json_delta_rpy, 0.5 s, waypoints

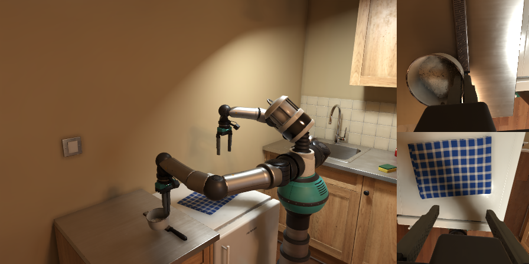R 462 0 290, 0 0 -100, 0 -100 0, 80. L 357 485 155, 0 -2 -100, 2 -100 2, 3. Camera -546 1141 779, 71 -66 -24, -68 -73 0

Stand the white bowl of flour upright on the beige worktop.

{"right": {"position": {"x": 0.0, "y": -0.2, "z": 0.1}}, "left": {"position": {"x": 1.0, "y": 69.4, "z": -21.5}, "rotation": {"roll": 1.0, "pitch": -0.3, "yaw": 0.0}, "grip": 0.00}}
